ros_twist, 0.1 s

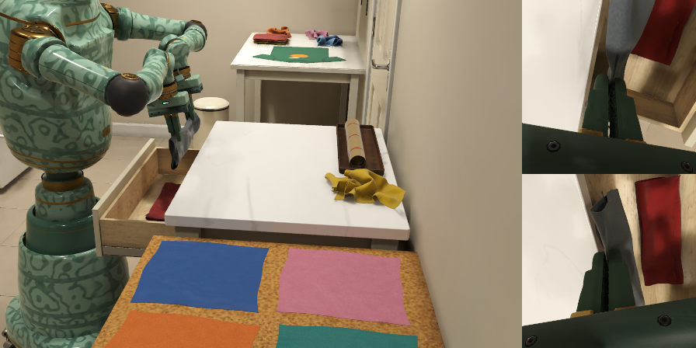R 389 -82 913, 20 0 -98, -98 -1 -20, 3. L 385 113 915, 21 1 -98, -98 -1 -21, 4. Base. Camera 781 -1632 1461, -9 92 -38, 99 11 2

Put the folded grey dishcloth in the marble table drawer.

right_twist: {linear: {x: -0.032, y: -0.002, z: -0.085}, angular: {x: 0.02, y: -0.21, z: 0.00}}
right_gripper: {position: 0.001}
left_twist: {linear: {x: -0.031, y: -0.001, z: -0.089}, angular: {x: 0.01, y: -0.16, z: 0.00}}
left_gripper: {position: 0.000}
cmd_vel: {linear: {x: 0.000, y: 0.000}, angular: {z: 0.00}}
